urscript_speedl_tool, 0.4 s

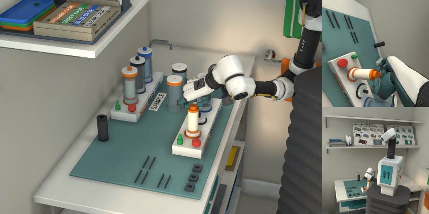R 103 922 1540, 0 88 47, -100 3 -5, 9, tips 13 33 105, 17 68 105, 6 45 63, -10 43 56, -22 41 51. Base. Camera 1889, 0 51 86, 100 1 0

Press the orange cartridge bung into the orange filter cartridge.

speedl(in_tool([-0.001, 0.001, 0.002, 0.03, -0.01, -0.01]), a=5)
rq_move(255)
set_thumb([-0.001, 0.000, 0.002])
set_index([0.001, -0.001, -0.008])
set_middle([0.000, 0.000, 0.000])
set_ring([0.000, 0.000, 0.000])
set_little([0.000, 0.000, 0.000])
set_base([0.000, 0.000, 0.000])
